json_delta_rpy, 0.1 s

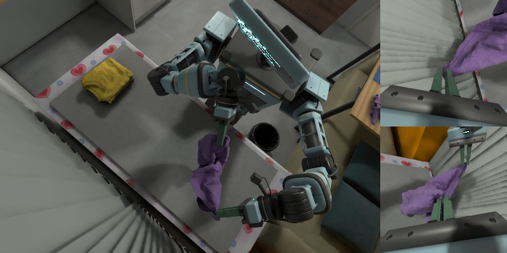R 478 7 433, 72 42 -55, 66 -19 73, 3. L 673 119 441, 55 -57 -61, -44 42 -80, 9. Base. Camera 718 -85 1086, -32 -3 -95, -54 83 16

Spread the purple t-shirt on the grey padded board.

{"right": {"position": {"x": -1.1, "y": -2.0, "z": 9.6}, "rotation": {"roll": -0.1, "pitch": 0.8, "yaw": 0.2}, "grip": 0.05}, "left": {"position": {"x": -3.4, "y": 6.7, "z": -3.1}, "rotation": {"roll": -1.3, "pitch": 1.6, "yaw": 0.0}, "grip": 0.36}}
